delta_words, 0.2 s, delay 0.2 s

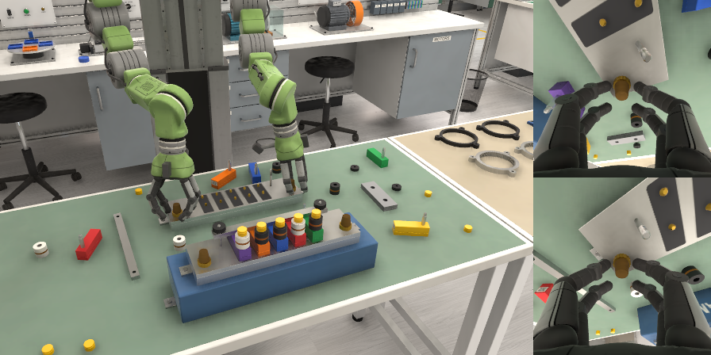R -217 633 882, -3 98 -21, 99 0 -13, 29, tips 18 -23 146, 18 22 146, -18 23 146, -18 -23 146. L 81 632 1008, 22 98 -1, 6 0 100, 30, tips 18 23 146, 18 -23 146, -18 -23 146, -18 23 146. Base. Camera 680, 0 52 85, 100 0 0

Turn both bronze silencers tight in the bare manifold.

R down 1 tipaway 0 close 10t500506500i500494500m500495500r500505500 L right 0 close 10t500494500i500505500m500505500r500495500 B500500500
